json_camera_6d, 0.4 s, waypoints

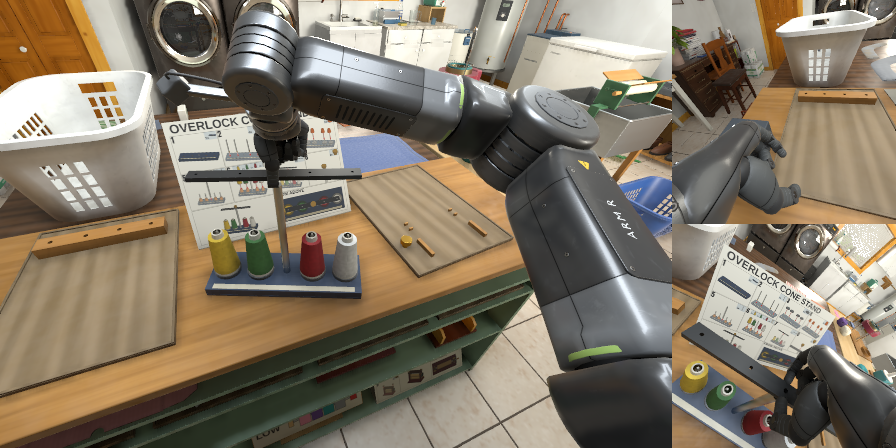R -101 -77 496, -3 76 65, -7 -65 76, 10, tips 18 29 107, 18 64 108, 6 45 62, -10 42 56, -22 41 51. L -536 180 381, 26 43 87, 79 43 -45, 26, tips 15 -19 124, 15 -75 126, 7 -43 74, -10 -41 66, -21 -39 60. Base. Head -22 36. Camera 1336, 3 -75 -66
{"right": {"position": [-0.101, -0.077, 0.496], "rotation": [-0.997, 0.020, -0.073, -0.069, -0.651, 0.756], "gripper": 0.010, "thumb": [0.018, 0.029, 0.107], "index": [0.018, 0.064, 0.108], "middle": [0.006, 0.045, 0.062], "ring": [-0.010, 0.042, 0.056], "little": [-0.022, 0.041, 0.051]}, "left": {"position": [-0.536, 0.180, 0.381], "rotation": [0.563, -0.794, 0.227, 0.785, 0.429, -0.447], "gripper": 0.026, "thumb": [0.015, -0.019, 0.124], "index": [0.015, -0.075, 0.126], "middle": [0.007, -0.043, 0.074], "ring": [-0.010, -0.041, 0.066], "little": [-0.021, -0.039, 0.060]}, "base": [0.000, 0.000, 0.000], "head": [-0.381, 0.633]}

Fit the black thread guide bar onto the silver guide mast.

{"right": {"position": [-0.102, -0.069, 0.504], "rotation": [-0.997, 0.020, -0.073, -0.069, -0.652, 0.755], "gripper": 0.000, "thumb": [0.017, 0.034, 0.104], "index": [0.019, 0.057, 0.105], "middle": [0.006, 0.045, 0.062], "ring": [-0.010, 0.043, 0.055], "little": [-0.021, 0.041, 0.051]}, "left": {"position": [-0.536, 0.180, 0.381], "rotation": [0.563, -0.795, 0.226, 0.785, 0.430, -0.446], "gripper": 0.026, "thumb": [0.015, -0.019, 0.124], "index": [0.015, -0.076, 0.125], "middle": [0.007, -0.044, 0.073], "ring": [-0.010, -0.041, 0.066], "little": [-0.021, -0.039, 0.060]}, "base": [0.000, 0.000, 0.000], "head": [-0.380, 0.633]}
